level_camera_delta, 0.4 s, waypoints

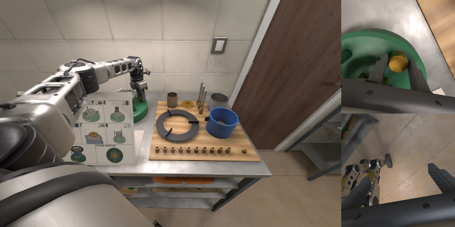R 433 265 -114, 0 100 0, 84 0 -54, 110. L -182 393 604, 0 100 2, 67 1 -74, 39. Base. Head 33 41. Camera 479, 0 66 75, 100 0 0

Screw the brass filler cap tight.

R501500500 L501504500495530507491 B500500500
